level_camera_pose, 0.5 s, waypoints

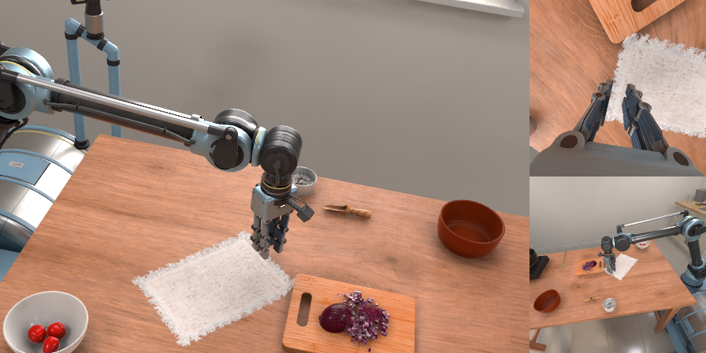R 114 1048 1073, 0 100 0, -81 0 -59, 26. Camera 1101, 6 63 78, 99 -10 0
R528762518500600500419500441026

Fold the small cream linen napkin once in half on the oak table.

R529770518500600500420500440026
